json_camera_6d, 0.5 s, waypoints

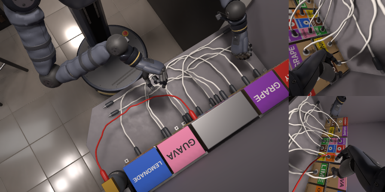R 51 -37 913, 21 82 54, 98 -19 -8, 14, tips 15 26 124, 15 67 125, 6 43 74, -10 41 66, -21 39 59. L 457 -191 1072, 79 25 56, 39 -91 -13, 14, tips 15 -26 124, 15 -68 125, 6 -43 74, -10 -41 66, -22 -39 60. Camera 1117, 0 -20 -98
{"right": {"position": [0.051, -0.037, 0.913], "rotation": [-0.037, -0.546, 0.837, 0.978, -0.192, -0.082], "gripper": 0.014, "thumb": [0.015, 0.026, 0.124], "index": [0.015, 0.067, 0.125], "middle": [0.006, 0.043, 0.074], "ring": [-0.010, 0.041, 0.066], "little": [-0.021, 0.039, 0.059]}, "left": {"position": [0.457, -0.191, 1.072], "rotation": [-0.480, -0.322, 0.816, 0.388, -0.912, -0.131], "gripper": 0.014, "thumb": [0.015, -0.026, 0.124], "index": [0.015, -0.068, 0.125], "middle": [0.006, -0.043, 0.074], "ring": [-0.010, -0.041, 0.066], "little": [-0.022, -0.039, 0.060]}}

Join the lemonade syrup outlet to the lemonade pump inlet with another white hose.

{"right": {"position": [-0.052, -0.004, 0.944], "rotation": [0.341, -0.473, 0.812, 0.913, 0.373, -0.166], "gripper": 0.014, "thumb": [0.015, 0.026, 0.124], "index": [0.015, 0.068, 0.125], "middle": [0.006, 0.043, 0.074], "ring": [-0.010, 0.041, 0.065], "little": [-0.022, 0.039, 0.060]}, "left": {"position": [0.441, -0.235, 1.075], "rotation": [-0.632, 0.047, 0.773, -0.004, -0.998, 0.057], "gripper": 0.015, "thumb": [0.015, -0.025, 0.124], "index": [0.015, -0.068, 0.125], "middle": [0.006, -0.043, 0.074], "ring": [-0.010, -0.041, 0.065], "little": [-0.021, -0.039, 0.060]}}
